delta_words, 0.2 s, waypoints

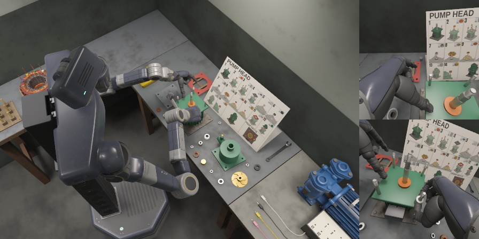R 9 1330 828, -14 94 30, 90 0 43, 6, tips 19 31 107, 18 60 108, 6 45 63, -10 43 56, -22 41 51. L 13 1306 985, 44 85 -29, -56 1 -83, 71, tips 15 12 123, 15 -106 124, 6 -43 74, -10 -40 66, -21 -39 60. Base. Camera 1466, -3 86 52, 100 3 0

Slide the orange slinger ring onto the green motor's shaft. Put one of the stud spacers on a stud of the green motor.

R right 0 close 6t500502499i501498499m500500500r500500500l500500500 L left 7 up 8 away 4 ccw 1 tipright 1 close 17t500489502i500518502m500500500r500500500l500500500 B500500500
